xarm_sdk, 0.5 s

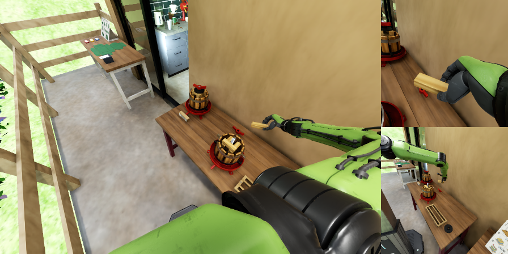R 383 -641 274, 29 14 -95, 76 -64 14, 22, tips 15 26 125, 23 63 125, 6 64 125, -11 43 56. Base. Head -23 53. Camera 118 -30 895, 56 -24 -80, -39 -92 0
arm.set_servo_cartesian([383.0, -641.0, 273.9, 171.8, -17.0, 52.2])
arm.set_gripper_position(197)
arm.move_thumb(14.8, 26.3, 124.8)
arm.move_index(23.2, 63.3, 125.1)
arm.move_middle(6.4, 63.8, 125.4)
arm.move_ring(-10.8, 42.9, 55.6)
base.move(0.0, 0.0, 0.0)
head.move(-22.9, 52.7)

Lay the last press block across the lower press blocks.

arm.set_servo_cartesian([398.3, -567.8, 250.6, 168.8, -18.4, 37.1])
arm.set_gripper_position(65)
arm.move_thumb(16.5, 41.3, 121.3)
arm.move_index(22.0, 54.5, 122.2)
arm.move_middle(6.1, 58.5, 123.7)
